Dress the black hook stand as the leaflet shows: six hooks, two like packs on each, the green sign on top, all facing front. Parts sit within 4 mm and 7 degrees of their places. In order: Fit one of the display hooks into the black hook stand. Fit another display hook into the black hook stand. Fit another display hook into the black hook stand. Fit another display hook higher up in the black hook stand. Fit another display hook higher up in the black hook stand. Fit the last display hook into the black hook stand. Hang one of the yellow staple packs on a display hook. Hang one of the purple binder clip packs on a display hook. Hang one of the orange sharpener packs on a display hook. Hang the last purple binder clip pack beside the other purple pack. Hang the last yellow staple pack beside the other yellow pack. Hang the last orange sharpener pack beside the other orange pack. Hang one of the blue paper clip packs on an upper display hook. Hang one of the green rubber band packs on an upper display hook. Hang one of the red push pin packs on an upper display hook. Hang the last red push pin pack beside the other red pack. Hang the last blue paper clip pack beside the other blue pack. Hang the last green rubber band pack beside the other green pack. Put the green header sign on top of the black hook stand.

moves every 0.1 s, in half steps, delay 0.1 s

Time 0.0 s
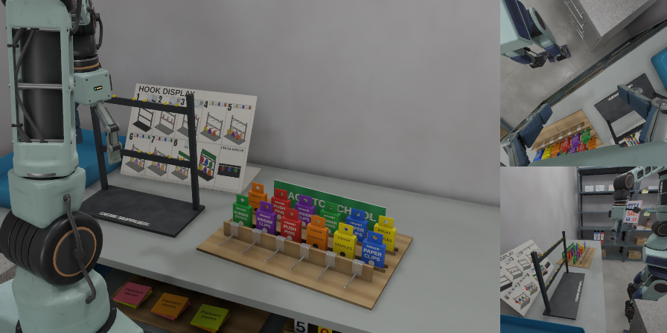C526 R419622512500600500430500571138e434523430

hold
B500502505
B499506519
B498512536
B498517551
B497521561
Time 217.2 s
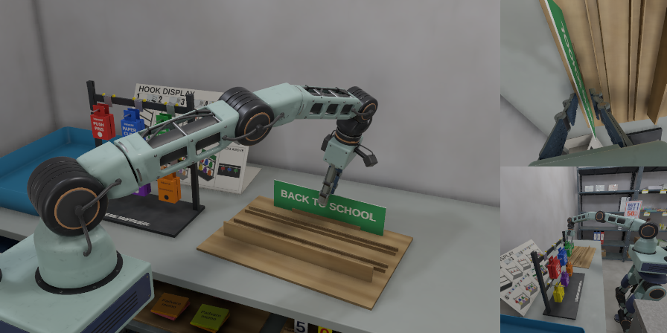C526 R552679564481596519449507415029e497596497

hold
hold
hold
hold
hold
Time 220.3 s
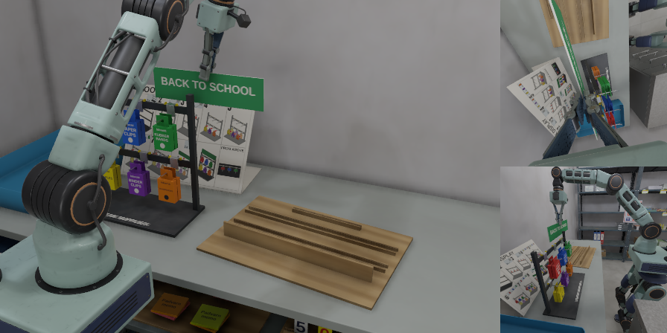C526 R470597588478597511457501410002e454544498

R405454525508496498500
R403462525502498501500
R401474524497498503500
R403490523495498503500
R409498522495500503500
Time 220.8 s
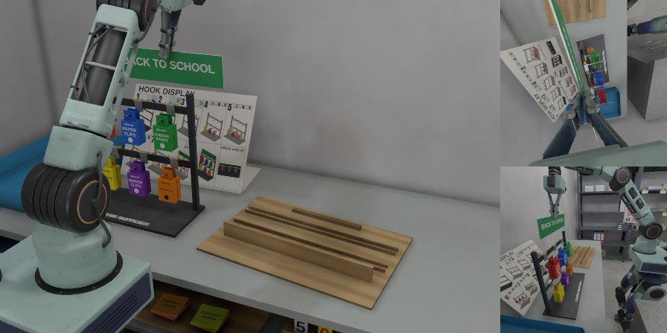C526 R443587594478597513459503409002e443544502

R428502519495500505500
R450504513
R469504508
R483502505
R492502502
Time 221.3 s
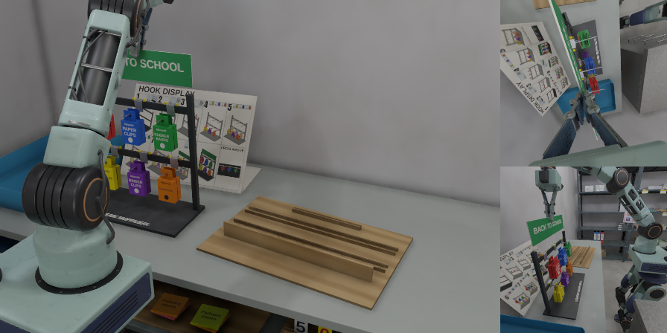C526 R428588598476597510459500409002e438547507

hold
R500500500
hold
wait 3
R500506500499502498500
R502514499
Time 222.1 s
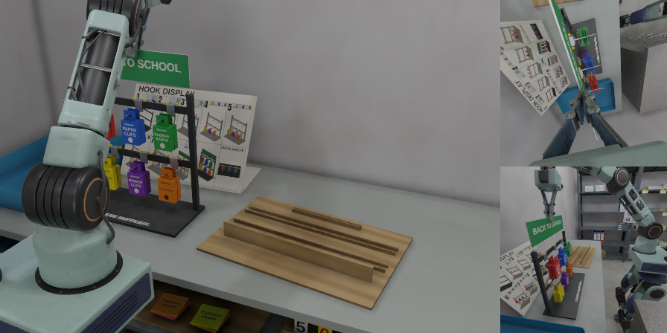C526 R428588598476596510459500409002e438546507

R502514501
R502512501500502500500
R500510500
R500508500
R500508500
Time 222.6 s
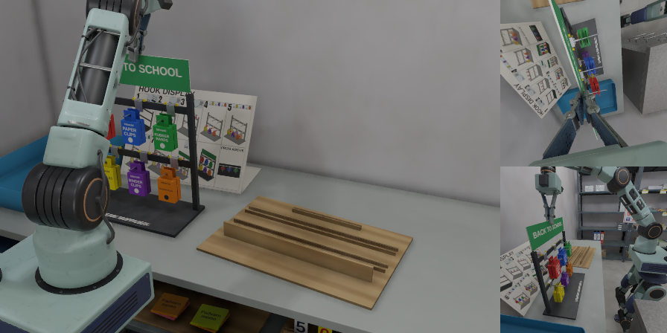C526 R428592598477597510457500409002e438545506

R500510500
R500512500
R500512500
R498510501
R498508501
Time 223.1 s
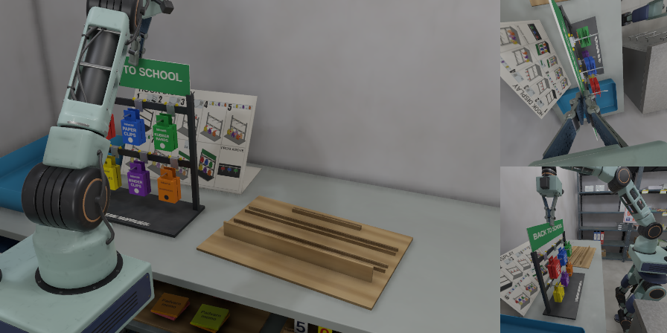C526 R428594598475596511457500410002e439544504

hold
hold
hold
R498498501
R497490503
R497484503497500497500
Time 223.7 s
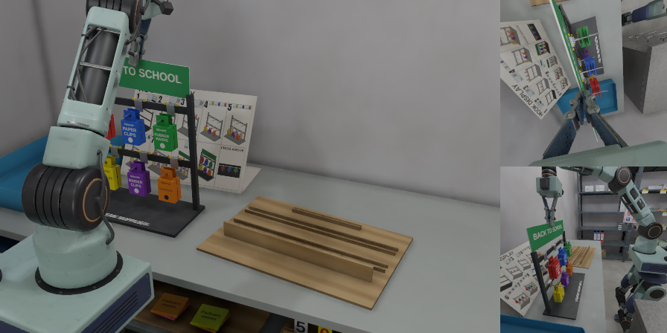C526 R428594599476597511457500410002e439545505

R496482501497500497500
R499486498499500496500
R503492497499500496500
hold
R502498499
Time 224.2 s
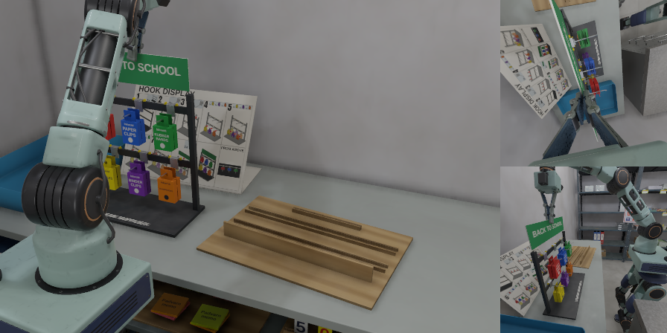C526 R428590598480597509457500410002e437547508

hold
hold
R500500500
hold
R500502500
R500504500500498500500
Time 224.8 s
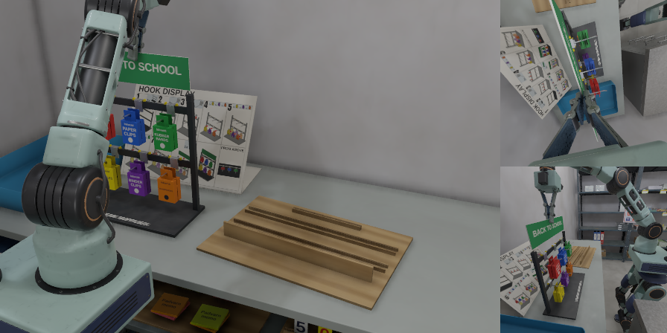C526 R428590598480597509457500410002e437547507

R500508500
R500508500
R500508500
R500510500
R500510500
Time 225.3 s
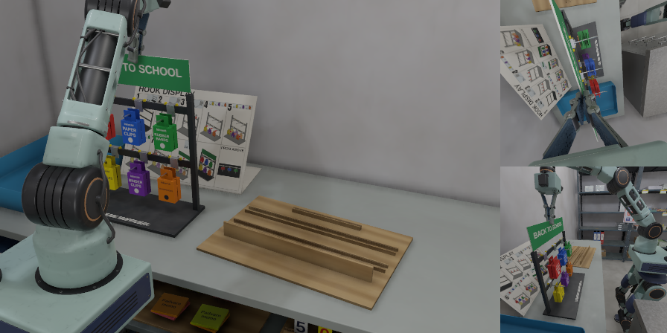C526 R428592598479597509458500409002e437546507

R500510500
R500510500
R500506500
R500502500
hold
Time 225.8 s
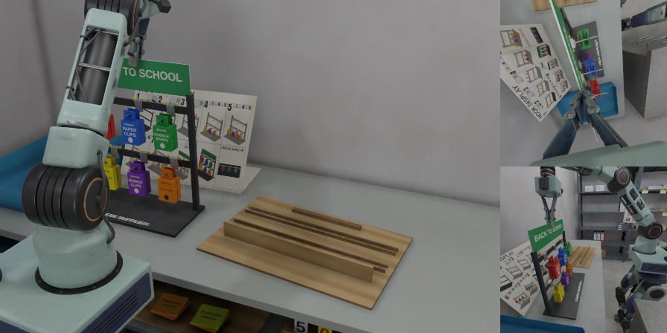C526 R428594598479597509458500409002e438546506

hold
R500506500
R500512500
R500510500
R500506500
hold
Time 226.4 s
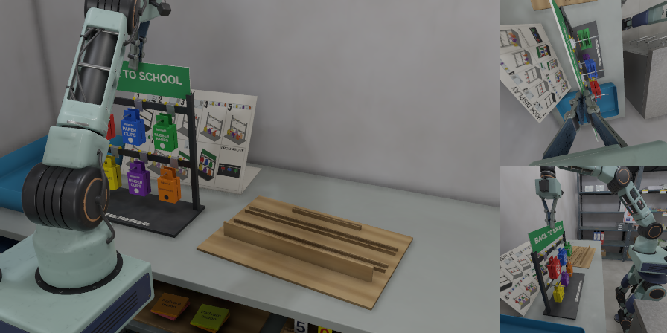C526 R428596598479597509458500409002e438545506

hold
hold
R500500500500500500524
hold
hold
hold
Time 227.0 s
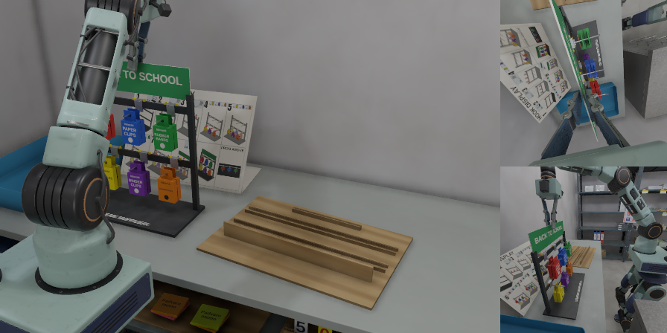C526 R428596598479597509458500409026e438545505

hold
hold
R500496500
R500484500
R499468498
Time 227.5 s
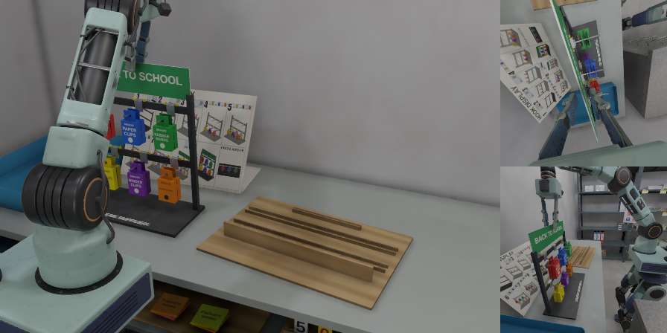C526 R428595598479597509458500409030e438545506

R499454498
R495452487
R486464471
R474474447500500500530
R466478426
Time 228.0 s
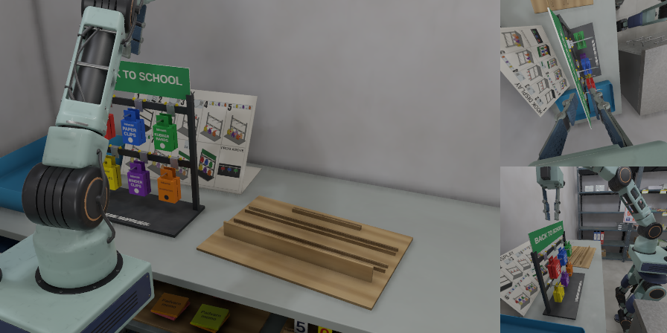C526 R425585592479597509458500409030e436541501

R462480417
R463482421
R472488439498500501500
R482492461
R491496480
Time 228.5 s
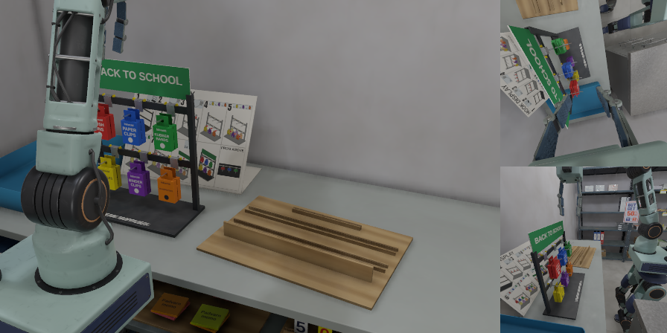C526 R417580574479597510458500409060e432529481

hold
hold
hold
hold
hold
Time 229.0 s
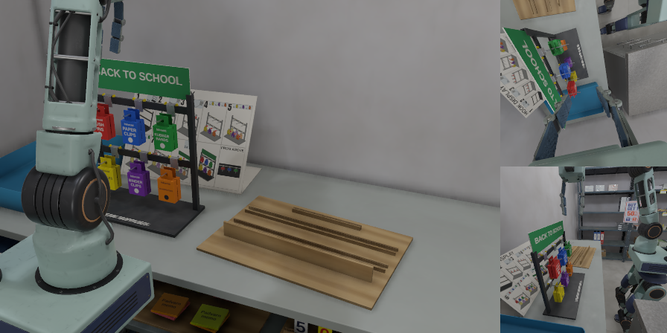C526 R416580574479597509458499409060e432529480

hold
hold
hold
hold
hold
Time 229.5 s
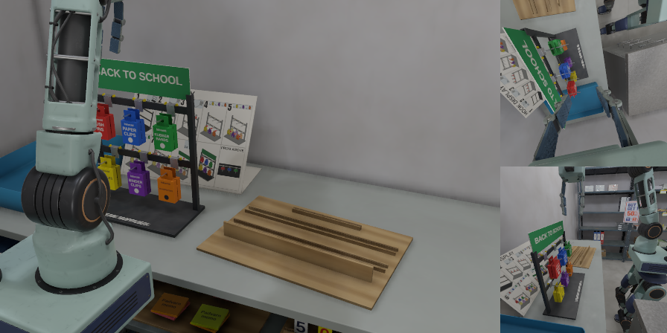C526 R416580574479597509458499409060e432529480

hold
hold
hold
hold
hold
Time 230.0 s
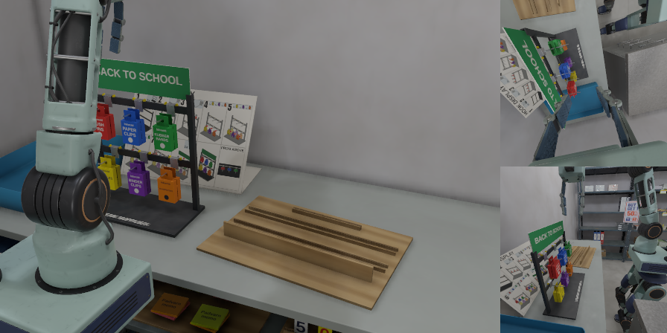C526 R416580574479597509458499409060e432529480

done
